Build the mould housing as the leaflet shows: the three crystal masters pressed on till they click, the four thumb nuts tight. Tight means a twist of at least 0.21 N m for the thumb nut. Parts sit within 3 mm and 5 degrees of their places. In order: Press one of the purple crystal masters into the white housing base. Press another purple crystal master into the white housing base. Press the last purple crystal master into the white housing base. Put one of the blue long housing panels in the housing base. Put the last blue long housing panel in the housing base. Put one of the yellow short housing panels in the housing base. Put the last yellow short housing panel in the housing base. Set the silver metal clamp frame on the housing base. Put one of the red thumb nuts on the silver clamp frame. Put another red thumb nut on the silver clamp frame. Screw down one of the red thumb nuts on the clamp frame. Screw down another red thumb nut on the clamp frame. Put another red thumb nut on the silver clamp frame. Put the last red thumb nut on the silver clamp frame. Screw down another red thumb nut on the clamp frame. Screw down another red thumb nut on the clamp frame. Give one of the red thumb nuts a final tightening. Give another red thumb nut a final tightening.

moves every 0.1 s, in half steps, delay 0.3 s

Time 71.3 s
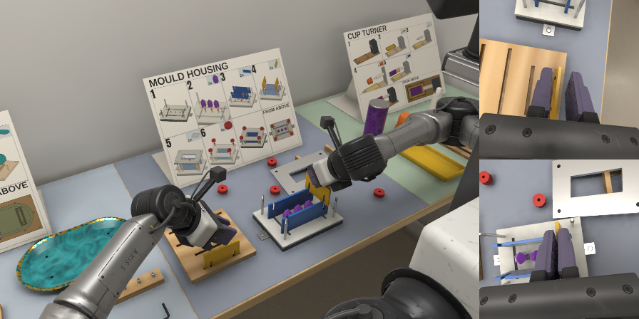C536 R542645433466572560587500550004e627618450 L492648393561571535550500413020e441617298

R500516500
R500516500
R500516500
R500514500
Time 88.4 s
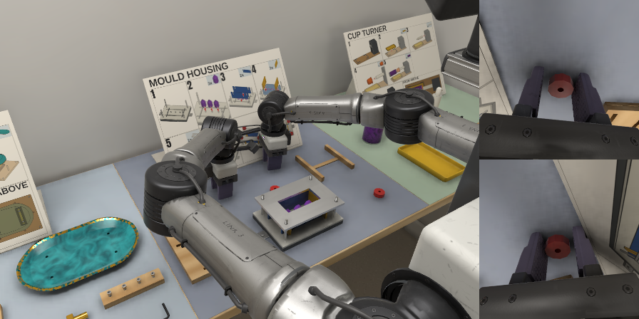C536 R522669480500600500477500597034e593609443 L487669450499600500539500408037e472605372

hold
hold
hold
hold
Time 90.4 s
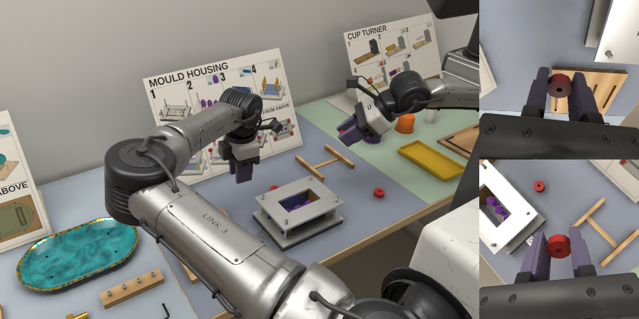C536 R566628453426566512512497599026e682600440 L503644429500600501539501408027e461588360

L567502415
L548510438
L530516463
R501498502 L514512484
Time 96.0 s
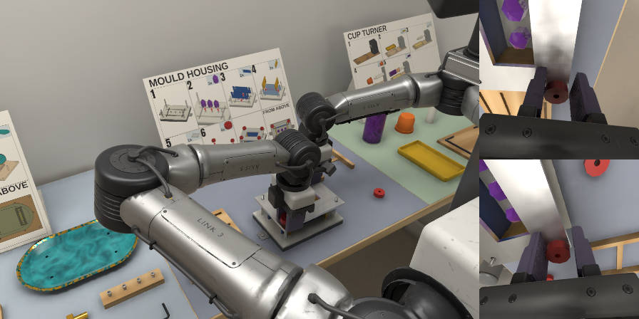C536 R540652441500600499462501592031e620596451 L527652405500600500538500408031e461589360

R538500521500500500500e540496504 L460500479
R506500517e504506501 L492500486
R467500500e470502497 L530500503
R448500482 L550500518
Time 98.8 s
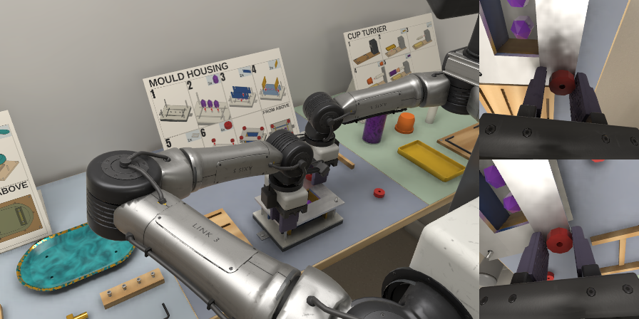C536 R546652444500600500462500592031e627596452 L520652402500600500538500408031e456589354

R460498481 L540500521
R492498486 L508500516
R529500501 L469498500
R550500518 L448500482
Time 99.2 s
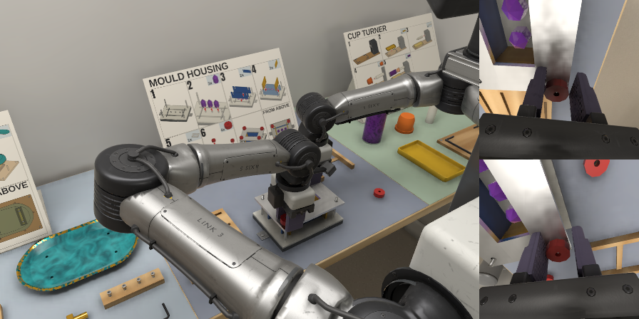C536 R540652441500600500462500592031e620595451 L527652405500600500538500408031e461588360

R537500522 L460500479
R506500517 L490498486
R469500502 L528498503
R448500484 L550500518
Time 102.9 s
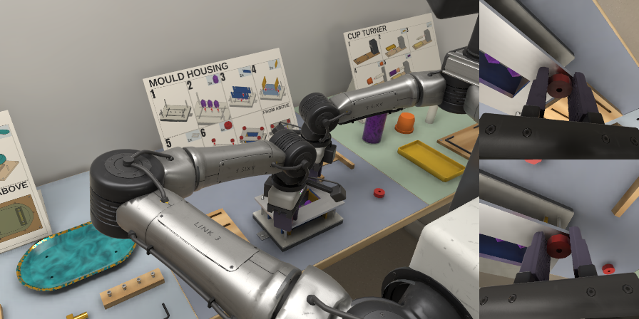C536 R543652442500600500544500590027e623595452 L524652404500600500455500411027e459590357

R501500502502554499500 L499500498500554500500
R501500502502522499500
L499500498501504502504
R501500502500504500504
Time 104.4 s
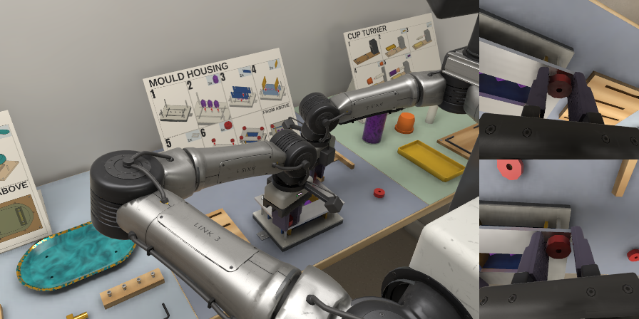C536 R543652443500600500573500569036e623595452 L524652404500600501427500432026e458590357

hold
R499500498500486500500
R499500498500460500500
R499500498500440500500e500498500
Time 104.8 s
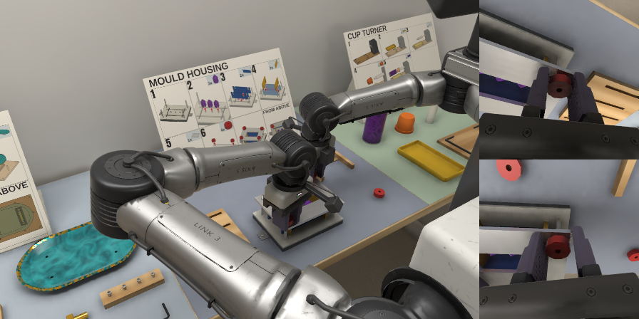C536 R543652443500600500573500568032e623595452 L524652404500600501427500432026e459590357

R500502500500436500500
R500500500500436500500
R500500500500436500500
R499500498500436500500
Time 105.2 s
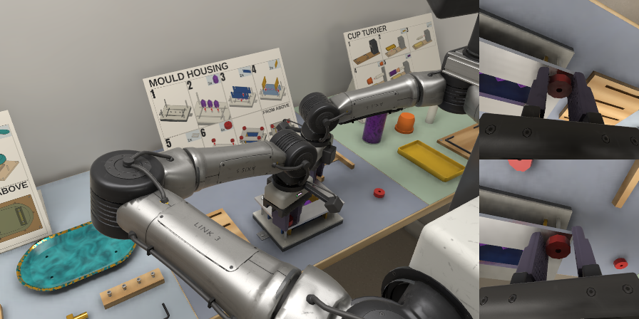C536 R543652442500600500548500588032e623595452 L524652404500600501427500432026e459590357

R499500498500436500500
R499500498500436500500e500498500
R500500500500434500500
R493500496500450500500
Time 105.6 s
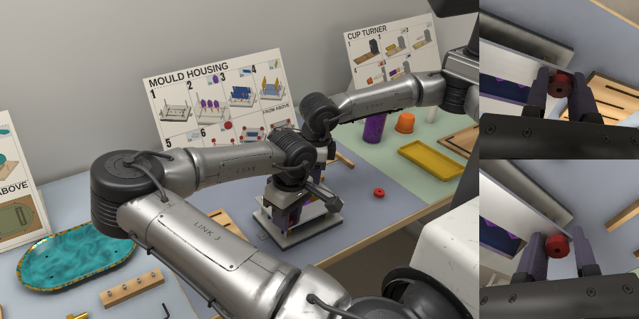C536 R543652442500600500502500600032e623596452 L524652404500600501427500432026e459590357

R480498489500476500500
R492498492
R530498505
R546500517
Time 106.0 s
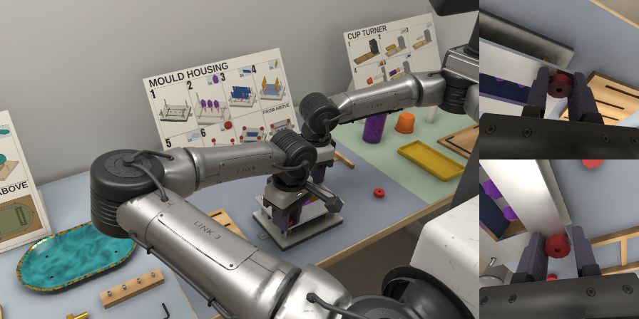C536 R542652442500600500463500593032e622595452 L524652404500600501427500432026e459590357

R524500521
R486500508
R451500488
R447500479500500500497
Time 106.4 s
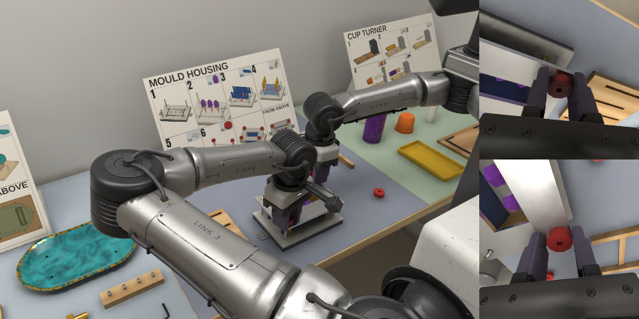C536 R547652444500600500462500592032e627595452 L524652404500600501427500432026e458590357

R470498479
R508500492e513490501
R544500509e547492504 Le502496501
R549500520e549498506
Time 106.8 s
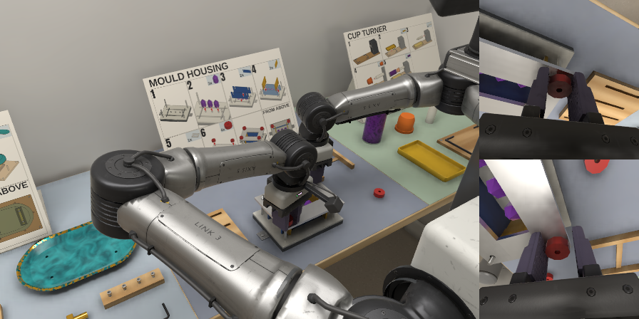C536 R539652441501600500461500592032e620596451 L524652404500600501427500432026e459590357

R526500520
R487502507
R451500488
R446500481
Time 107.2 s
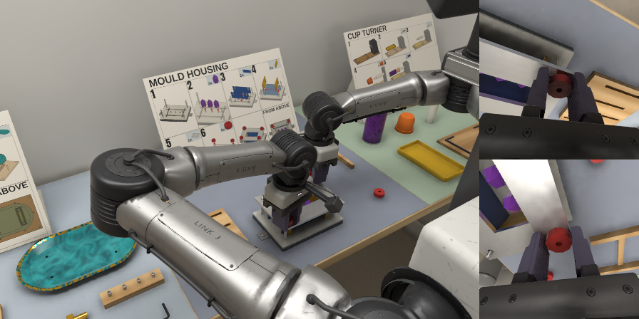C536 R547652444500600500462500592030e627595452 L524652404500600501427500432026e459589357

R466498480
R504500491
R542500510
R549500520
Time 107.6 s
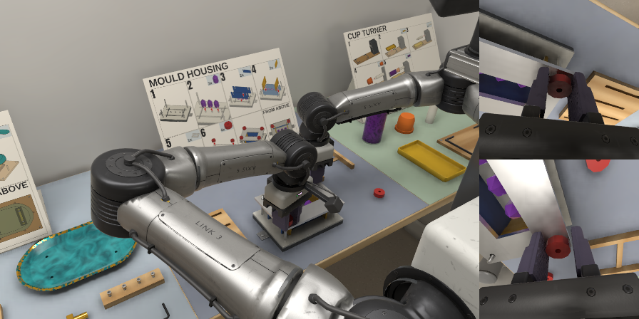C536 R540652441502600499461501592031e620595451 L524652404500600501427500432026e459589357

R528502520
R487502507
R452500490
R444498483
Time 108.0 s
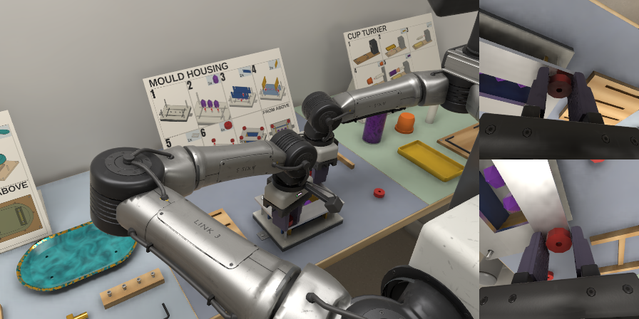C536 R547652443500600500462500592030e627595452 L524652404500600501427500432026e459589357

R459498492
hold
hold
hold
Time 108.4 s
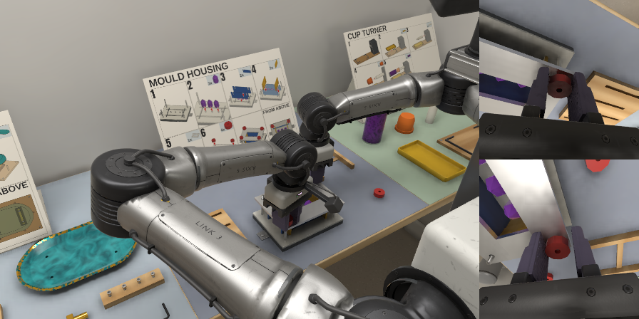C536 R540652441501600499461501592032e620596451 L524652404500600501427500432026e459589357

R504498507501530502500
R514500507502558501500
R518500506502570501500e521494503
R515500502501566502489e513488501
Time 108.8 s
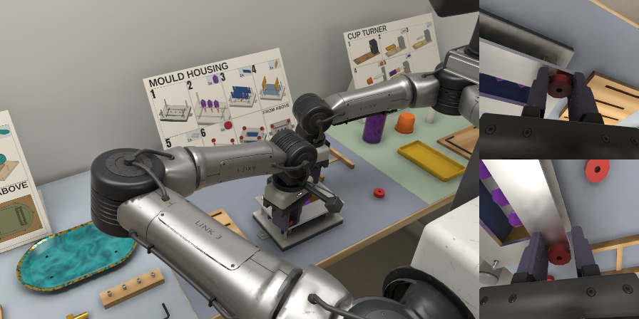C536 R540652442501600499469501595031e620596451 L524652404500600501427500432026e459589357

R506500500500540500500e506494500
R502500499500514500500
hold
hold
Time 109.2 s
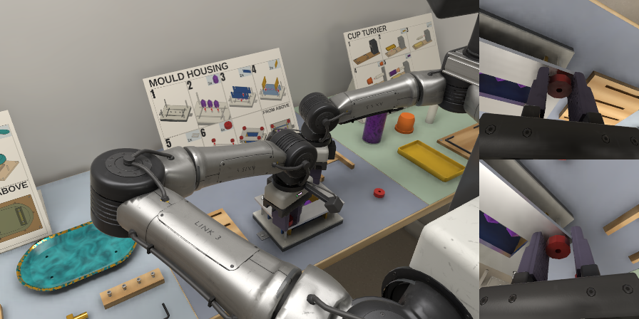C536 R543652442500600500512500599031e623594452 L524652404500600501427500432026e459589357

hold
R501500502500508500500
R501500502500544500500
R499500502502584499500
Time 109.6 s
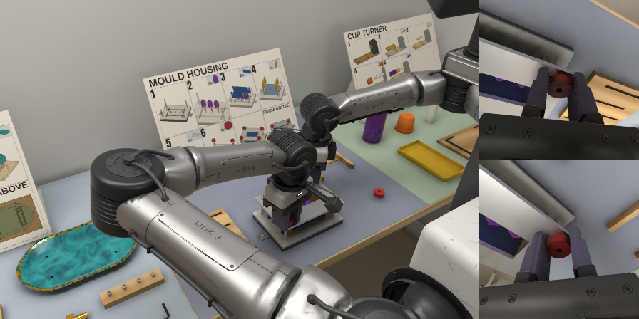C536 R543652442500600500513500599027e623595452 L524652404500600501427500432026e459589357

R499500502502604499500
R499500502500604500500
R501500502500568500500
hold
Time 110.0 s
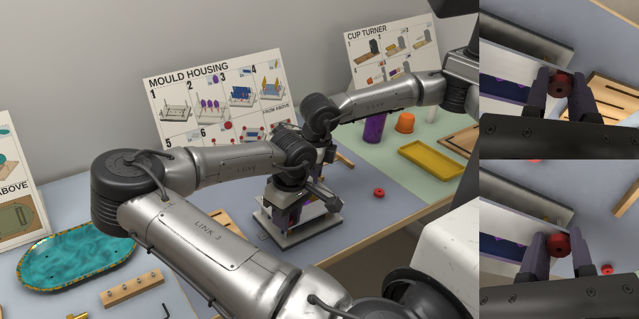C536 R543652442500600500559500581028e623595452 L524652404500600501427500432026e459589357

hold
R501500502499504498504
hold
hold
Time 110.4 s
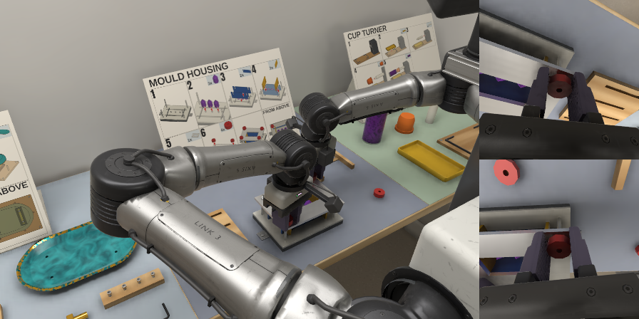C536 R543652442500600500579500561026e623595452 L524652404500600501427500432026e459589357

R501500502502540499500e502490499
R501500502502574499500
R502500501500558500500
hold
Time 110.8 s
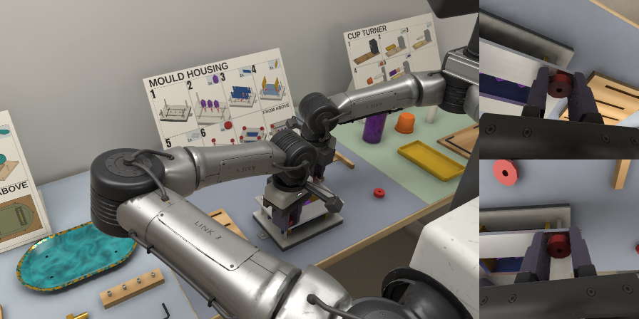C536 R543652442500600500589500545028e623594452 L524652404500600501427500432026e459589357

hold
hold
R500500500
hold
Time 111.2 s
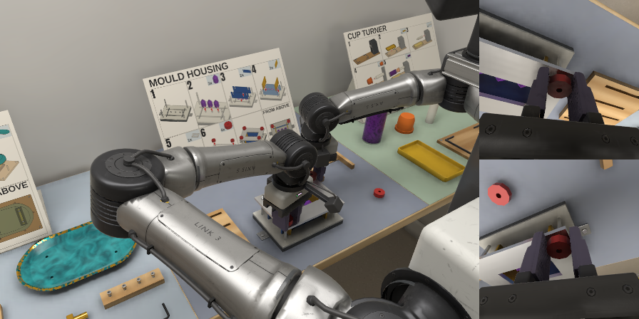C536 R543652442500600500596500528027e623594452 L524652404500600501427500432026e459590357

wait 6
R500500500500500500510
R500500500500500500505
hold
hold
hold
hold
R499500498500492500500
R499500498500460500500
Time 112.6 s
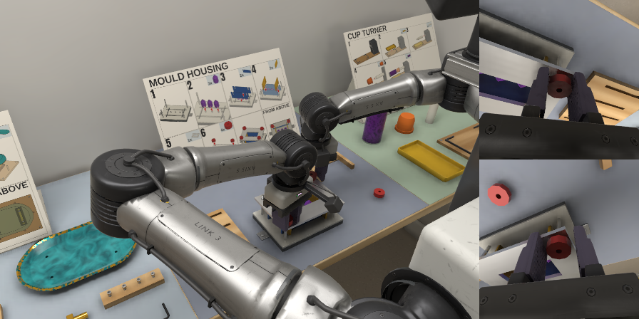C536 R543652442500600500596500528032e623594452 L524652404500600501427500432026e459590357

R500500500500426500500
R500502500500412500500
R500502500500410500500
R499500498500410500500
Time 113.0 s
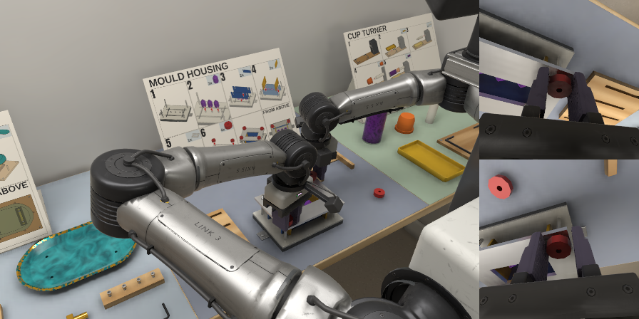C536 R543652442500600500584500554032e623594452 L524652404500600501427500432026e459590357

R499500498500410500500
R499502498500412500500e500498500
R500500500500412500500
R500500500500410500500
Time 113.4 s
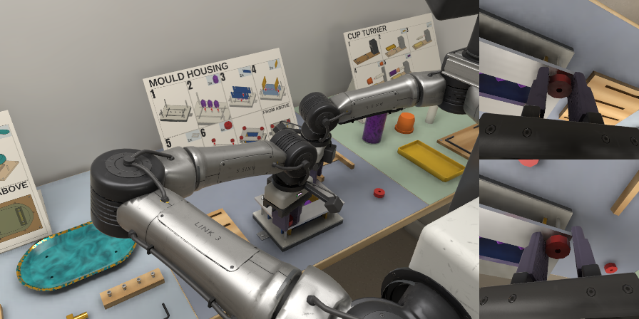C536 R543652442500600500524500597032e623595452 L524652404500600501427500432026e459590357

R497500497500418500500
R485498489500452500500
R482498488500482500500
R515498500
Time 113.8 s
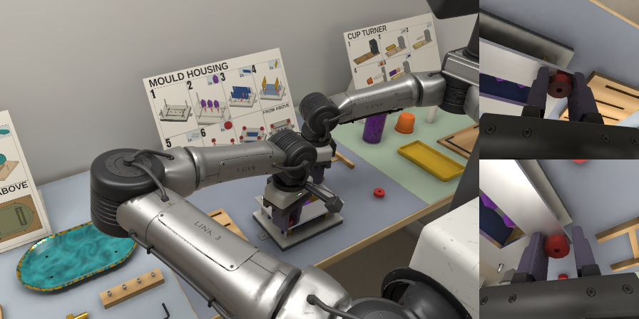C536 R542652442500600500465500594032e623596452 L524652404500600501427500432026e459589357

R545500513
R534500520
R502500514
R464500497
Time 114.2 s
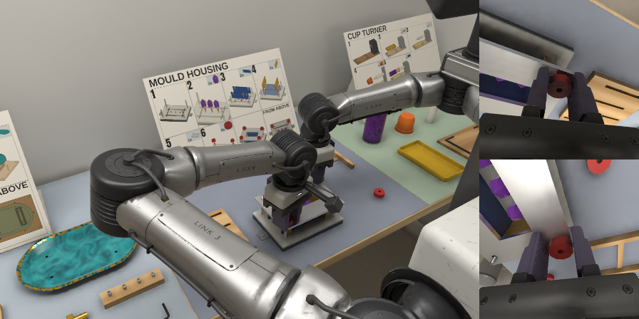C536 R545652443500600500461499592032e626595452 L524652404500600501427500432026e459589357

R446500481
R457498478e459492494
R488498485501502502500
R530500503
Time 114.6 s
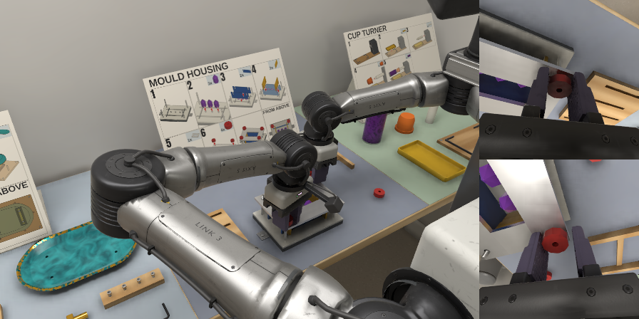C536 R542652442501600500461500592032e622596452 L524652404500600501427500432026e459589357

R552502518
R537502522
R502500514
R464500497
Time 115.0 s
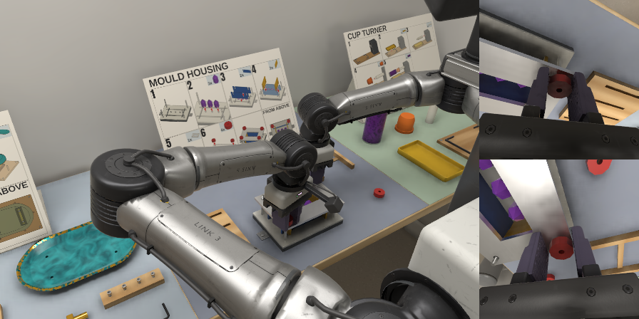C536 R545652443500600500462500592032e626595452 L524652404500600501427500432026e459590357

R446500481
R457498478
R488498485
R532500502
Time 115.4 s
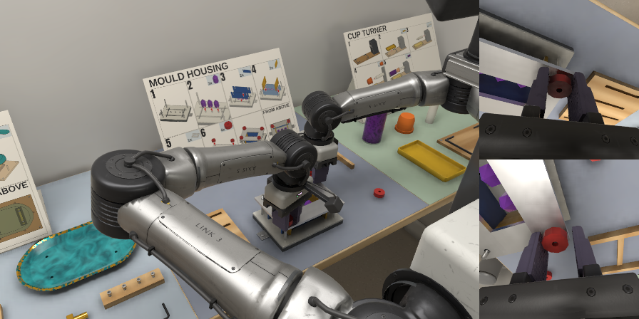C536 R542652442501600500461501592032e622595452 L524652404500600501427500432026e459590357

R552502518
R537502522
R502500516
R464500497
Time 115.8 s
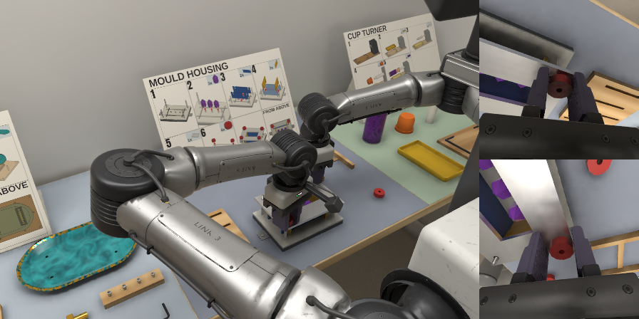C536 R545652442499600500462499592032e626595452 L524652404500600501427500432026e459590357

R444500483
R453498487
hold
hold
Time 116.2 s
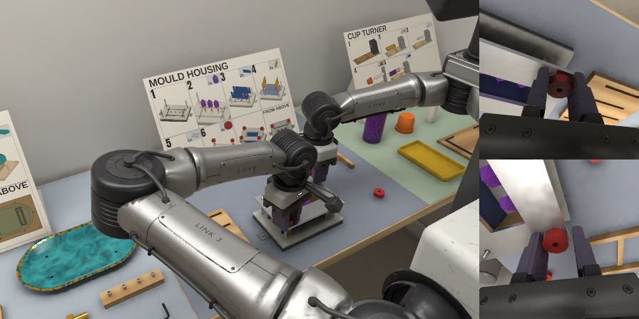C536 R542652442501600500462500592033e622596452 L524652404500600501427500432026e459590357

hold
R505498505
R516500506
R520500507500498500500
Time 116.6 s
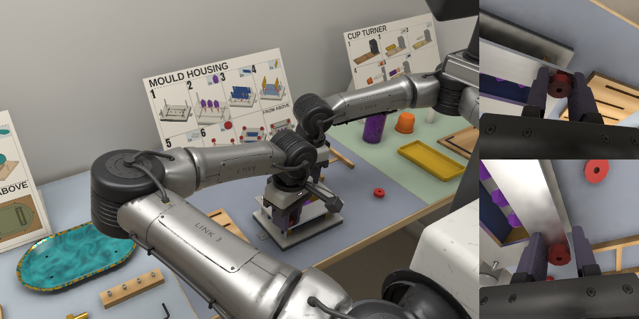C536 R540652441500600500462500592033e620596451 L524652404500600501427500432026e459590357

R516500504500498500488
R504500501500498500500
hold
hold
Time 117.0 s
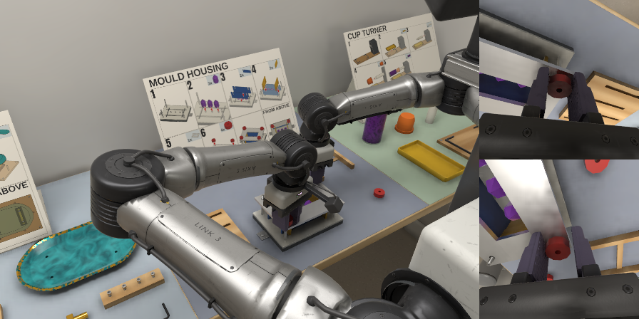C536 R543652442500600500461500592032e623596452 L524652404500600501427500432026e459590357

hold
hold
R498500501500508500492
R498500501500544500500e500494500
R498500501502586499500
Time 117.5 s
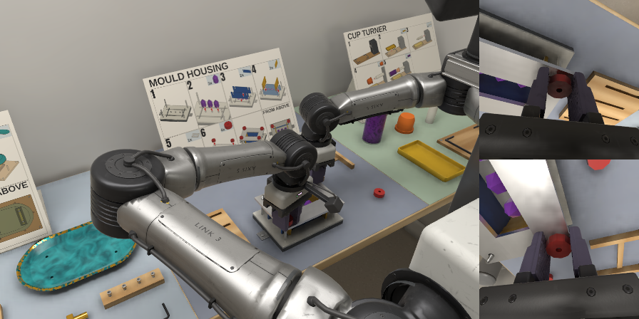C536 R543652442500600500461500592027e624596452 L524652404500600501427500432026e459590357

R499500502502606499500
R499500502500604500500
R499500502501568502500
hold
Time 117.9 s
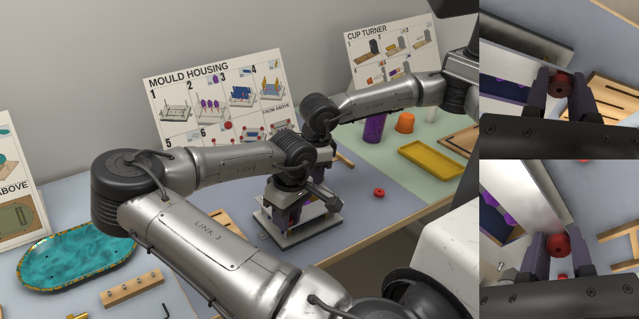C536 R543652442500600500500500600028e623595452 L524652404500600501427500432026e459589357

R501500502502506499500
R501500502500502500504
R501500502500508500500
R501500502500540500500e496494499
